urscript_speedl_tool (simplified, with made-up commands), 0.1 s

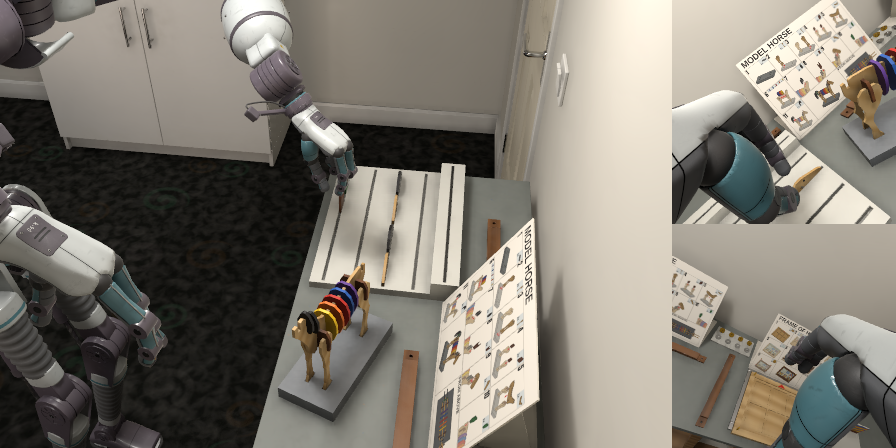R -280 619 551, 1 100 0, 95 -1 -30, 119, tips 21 -14 152, 30 130 154, 6 130 155. L -24 948 1230, 9 99 -12, -86 14 49, 5, tips 21 -40 153, 24 -76 155, 9 -55 93. Base. Camera 1152, -1 65 76, 100 2 0

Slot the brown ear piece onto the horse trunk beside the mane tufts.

right: speedl(in_tool([0.000, 0.000, 0.000, 0.00, 0.00, 0.00]), a=5)
right: rq_move(0)
right: set_thumb([0.000, 0.000, 0.000])
right: set_index([0.000, 0.000, 0.000])
right: set_middle([0.000, 0.000, 0.000])
left: speedl(in_tool([-0.226, 0.078, 0.067, -0.03, -0.20, -0.90]), a=5)
left: rq_move(245)
left: set_thumb([0.000, 0.000, 0.000])
left: set_index([0.000, 0.000, 0.000])
left: set_middle([0.000, 0.000, 0.000])
set_base([0.000, 0.000, 0.00])
